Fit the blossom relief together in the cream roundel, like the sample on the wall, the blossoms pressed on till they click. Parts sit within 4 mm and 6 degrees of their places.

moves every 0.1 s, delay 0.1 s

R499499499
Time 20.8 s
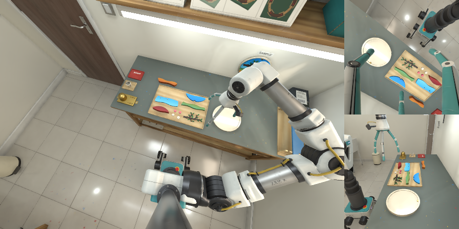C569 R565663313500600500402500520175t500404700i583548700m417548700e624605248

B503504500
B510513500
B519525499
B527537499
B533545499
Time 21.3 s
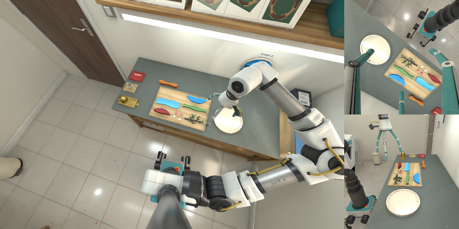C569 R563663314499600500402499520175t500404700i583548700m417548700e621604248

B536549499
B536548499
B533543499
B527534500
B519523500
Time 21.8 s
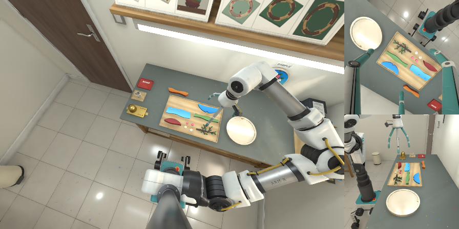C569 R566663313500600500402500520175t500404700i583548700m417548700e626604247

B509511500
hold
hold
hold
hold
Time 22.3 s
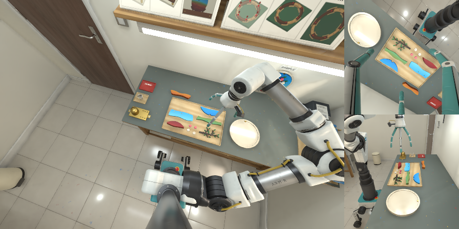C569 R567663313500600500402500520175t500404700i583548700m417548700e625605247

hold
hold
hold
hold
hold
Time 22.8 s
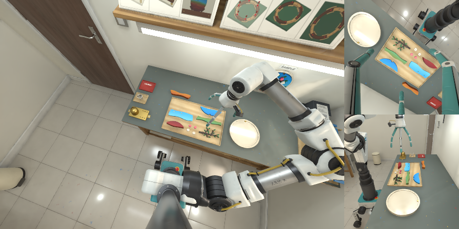C569 R565663313500600500402500520175t500404700i583548700m417548700e624605248

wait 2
R499499499500499500500
R499500500500497500500
R499501501500493500500
R499502503500490500500
R499503504500486500500
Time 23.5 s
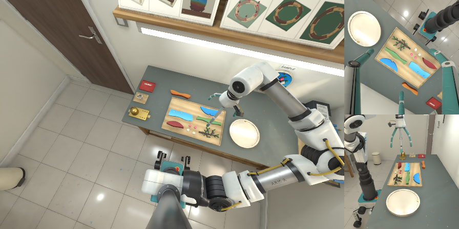C569 R565664314500600500401500516175t500404700i583548700m417548700e624605248

R500504505500483500500
R500505506501480500500
R501506508501477499500
R501507509501473499500
R501508510501470499500
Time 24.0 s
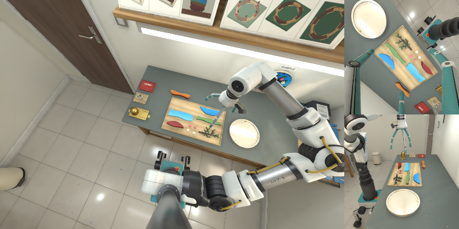C569 R566666316500600500400500491175t500404700i583548700m417548700e624608251

R501509510500467500500
R501510511500465500500
R502511512500463500500
R502512512501461500500
R502514512501459499500
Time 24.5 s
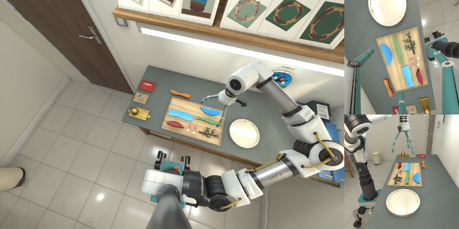C569 R567670321500600500415500447175t500404700i583548700m417548700e625612255

R502514513501457499500
R503515513501455499500
R503516514500454500500
R503517513500453500500
R503517513500453500500
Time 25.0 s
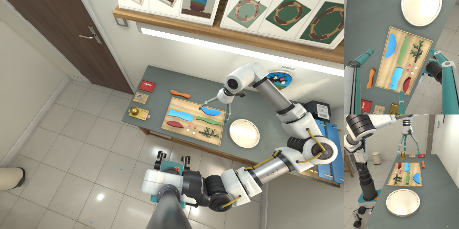C569 R569676326500600501455501411175t500404700i583548700m417548700e625617258

R503517513501452499500
R504518513501452499500
R504518512501453499500
R504518512500453499500
R504518512500454500500
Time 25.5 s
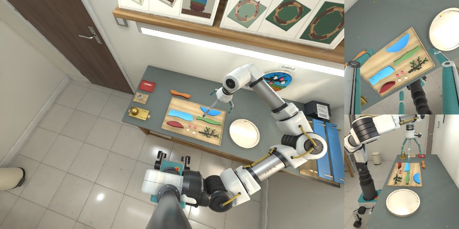C569 R571683331500600501519501402175t500404700i583548700m417548700e626623262

R504518511500455500500
R504519510500456500500e502520507
R504518509500458500500e502521506
R504517509500460500500e502521506
R504516508500462500500e502518504
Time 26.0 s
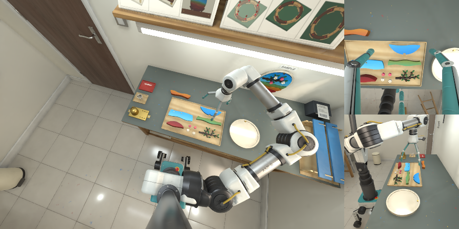C569 R573692336500600500576500435175t500404700i583548700m417548700e626631265

R503516506500464499500e502516503
R503515507501466499500e502514502
R503514506500469500500e502515502
R503513505500472500500e502513501
R503511504500475500500e501512502
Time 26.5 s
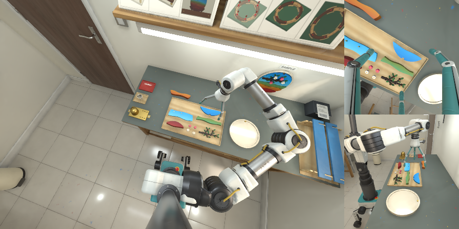C569 R575698339500600500596500473175t500404700i583548700m417548700e626635267

R502510503500478500500e502511500
R501508502500481500500e501510501
R501507502500484500500e501510501
R501505502500488500500
R500503501500491500500
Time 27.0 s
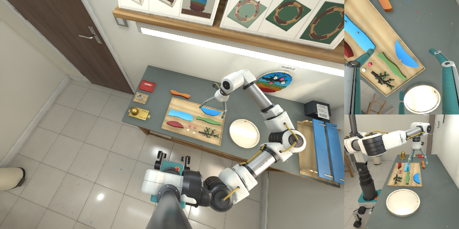C569 R576702340500600500600500504175t500404700i583548700m417548700e626639268

hold
hold
hold
R499499499
hold
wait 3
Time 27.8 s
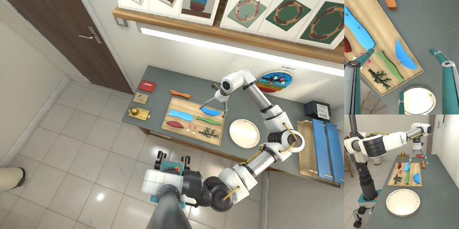C569 R577703341500600500599500511175t500404700i583548700m417548700e626640268

R498498499
R497498499
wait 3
R499500499
R499507499t500506500i495497500m505497500
R499517499t500512500i490494500m510494500
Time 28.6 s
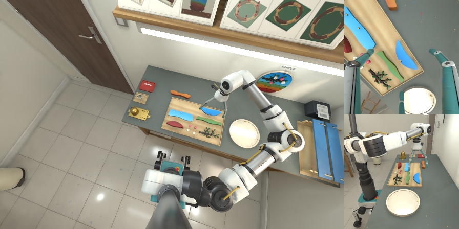C569 R576703341500600500599500511175t500404700i583548700m417548700e626640268

R499526499500499499500t500512500i490494500m510494500
R499532499t500511500i491495500m509495500
R499534498t500511500i490495500m510495500
R499535498t500511500i491495500m509495500
R499532499501500500500t500511500i491495500m509495500
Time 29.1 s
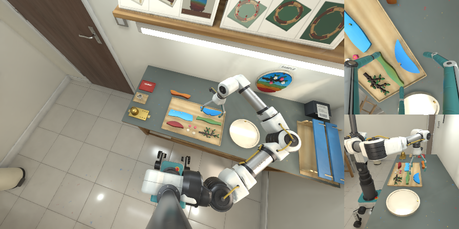C569 R576714341500600500599500512138t500425700i565538700m435538700e627644268

R499529499t500511500i491494500m509494500
R499521499t500511500i491494500m509494500
R499514499t500511500i490494500m510494500
R499507499t500511500i490495500m510495500
Rt500511500i490495500m510495500
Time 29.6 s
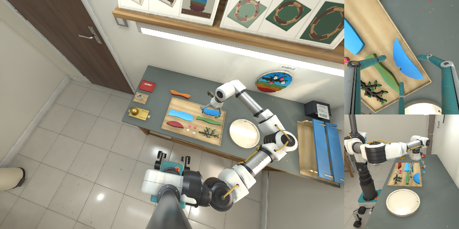C569 R576725341500600500599500512098t500446700i549528700m451528700e627649268

Rt500512500i490494500m510494500
Rt500505500i490494500m510494500
Rt500505500i496497500m504497500
Rt500502500
Rt500512498i488493498m512493498
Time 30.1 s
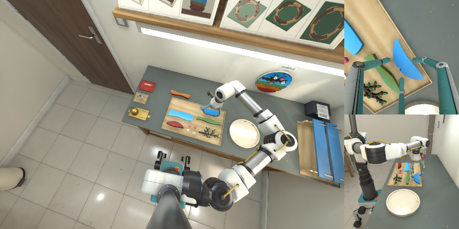C569 R576725341500600500599500512073t500457700i537521700m463521700e627649268

Rt500502500i498499500m502499500
hold
hold
hold
R499506499
R500513499
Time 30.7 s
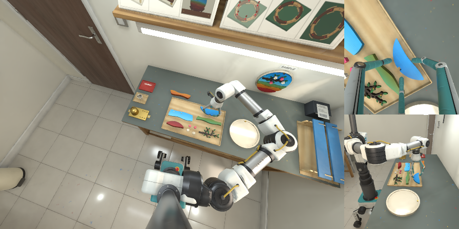C569 R576725341500600500599500512068t500460700i535520700m465520700e627649268

R500518498
R500517499
R499514499500501500500
R499510499
hold
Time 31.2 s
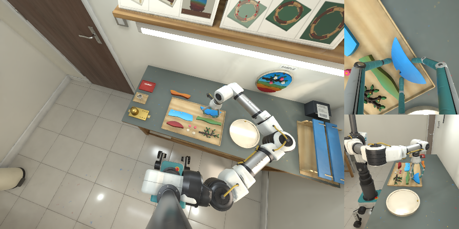C569 R576731340500600500599500512068t500460700i535520700m465520700e627652268

hold
Rt500499500
hold
Ri502502500
hold
R499502499t500505500i496498500m505497500
R499498499m509495500e500497500
R499497499
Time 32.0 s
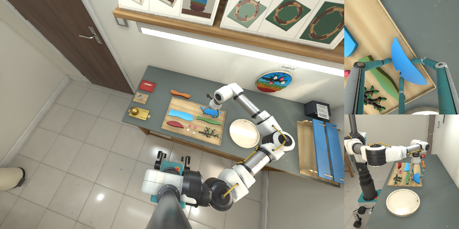C569 R577731341500600500599500511067t500460700i534519699m465520699e628652268

Rt500505500i496498500m500500501
R499497499t500502500i497499500m502500500
Rt500504499i492496499m507497499
Rm509496498
Rm507497498
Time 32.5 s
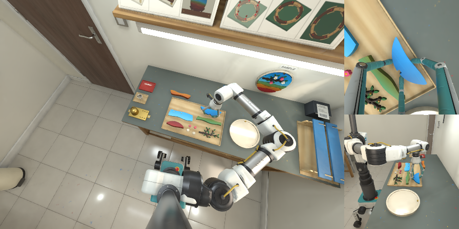C569 R577731340500600500599500511060t500465700i533519700m469517700e627651268

Ri493496499m506499499
Rm506501499
R499497499
R499488499
R500477499500502500500
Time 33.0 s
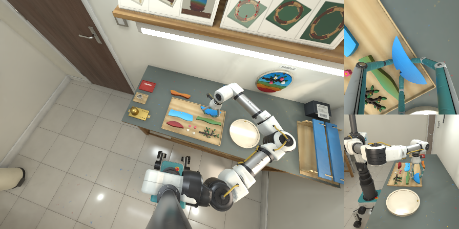C569 R577731340500600500599500511058t500466699i534519700m471516699e627651268

R506466497500509500500
R513461495500519500500
R524466491500531500500
R531474488500541500500
R537485486500548499500t500501500i491497498m506501499
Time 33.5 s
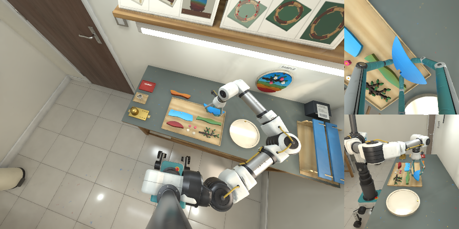C569 R582719339500600500599500490058t500466699i534519700m471517699e630647262

R539492486500552499500e514496472
R540496486500553499500
R540498486500553500500m506500499
R540499485500553500500
R540499485500553500500i491497499
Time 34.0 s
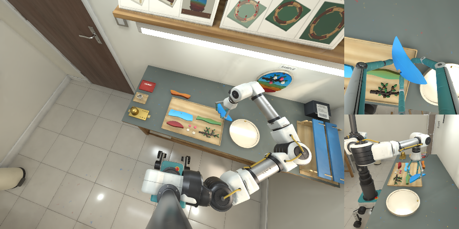C569 R597717334500600500569500427058t500466699i534519700m471517699e635646252

R540498486500553499500
R539498486500553499500
R540498486500553499500
R539499486500553500500
R540498486500553500500
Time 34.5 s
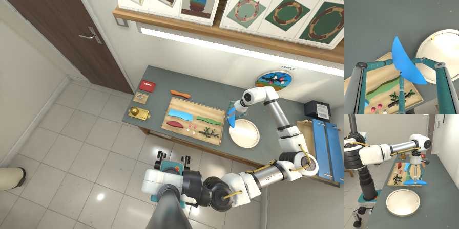C569 R612717328500600500510500400058t500466699i534519700m471517699e638648243

R540498486500553500500e506501477
R540498486500553499500e505499479
R539498485500553499500
R539499485500553499500
R539501486500552500500
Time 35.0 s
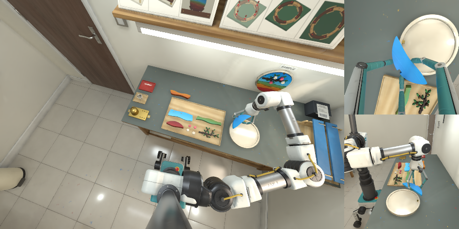C569 R628716322500600500441500419058t500466699i534519700m471517699e640647234

R537507487500549500500
R534513488500544500500
R525518490500534500500
R517520493500523499500
R508517496500513499500
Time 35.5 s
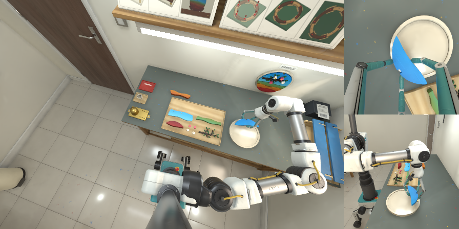C569 R642720317500600500404500472058t500466699i534519700m471517699e641649228

R503512498
R500506499
hold
hold
hold
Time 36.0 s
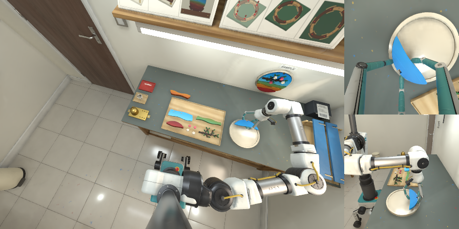C569 R644725317501600500401500483058t500466699i534519700m471517699e641651227

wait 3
R499500500500500501500
R500502500
R500505500
R499506500
R499505500
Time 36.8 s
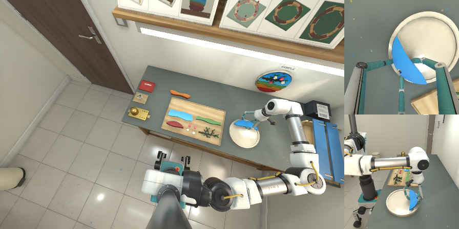C569 R645726317500600500401500483058t500466699i534519700m471517699e641651227

R499503501
hold
Ri493498499m504500500
Rt500501500i498499500m501500500
R499498500t500499500i501500500m499500500
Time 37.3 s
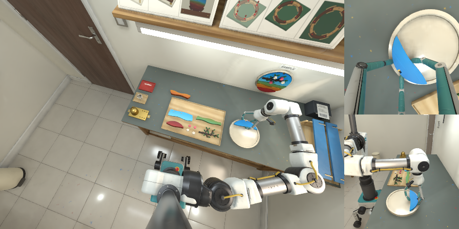C569 R645728317500600500401500483059t500466699i534519700m470517699e641651228

Rt500498500i501501500m499501500
Rt500497500i501501500m498501500
Rt500497500i502501500m498502500
Rt500497500i503502500m497502500
hold
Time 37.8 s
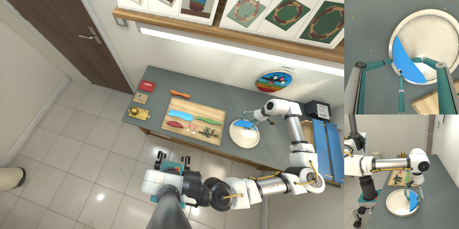C569 R645728317500600500401500483065t500463699i537521700m468518699e641651228

Rt500497500i500500499m497501500
Ri498499500m498501500
Ri497499500
Ri498499500
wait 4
R499491499t500494500i504503500m495503500
R499484498500498500500t500493500i505503500m494504500
R499479497501491499500
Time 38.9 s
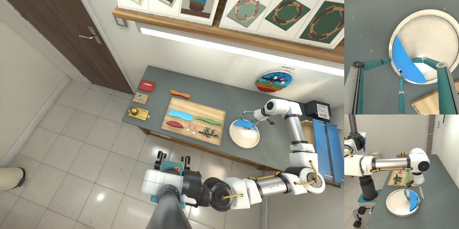C569 R645727317500600500401500483075t500456699i538522700m462522699e641651228

R498479495502481499500m498501500
R499484493503468498500
R499490490504457497500
R499495489505449496500e502499478
R499497488505446495500
